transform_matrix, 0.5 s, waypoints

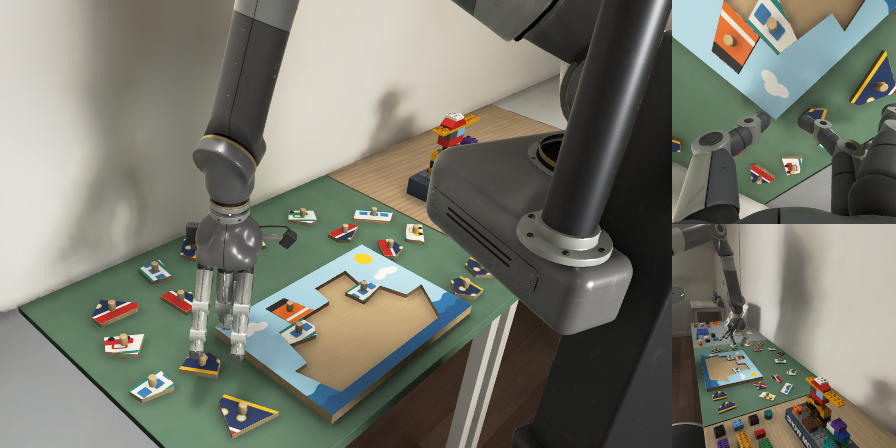R 390 337 81, 0 0 -100, -88 47 0, 37, tips 0 -31 176, 30 124 158, 0 29 178, -30 122 159. Base. Camera -436 630 782, 74 -43 -52, -45 -89 9
matrix: -0.470 -0.883 0.000 0.390 -0.883 0.470 -0.002 0.337 0.002 -0.001 -1.000 0.081; gripper: 0.037; thumb: 0.000 -0.031 0.176; index: 0.030 0.124 0.158; middle: 0.000 0.029 0.178; ring: -0.030 0.122 0.159
base: 0.000 0.000 0.000

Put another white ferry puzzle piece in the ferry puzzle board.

matrix: 0.121 -0.993 0.001 0.440 -0.993 -0.121 0.004 0.496 -0.004 -0.001 -1.000 0.065; index: 0.030 0.125 0.157; ring: -0.030 0.124 0.157
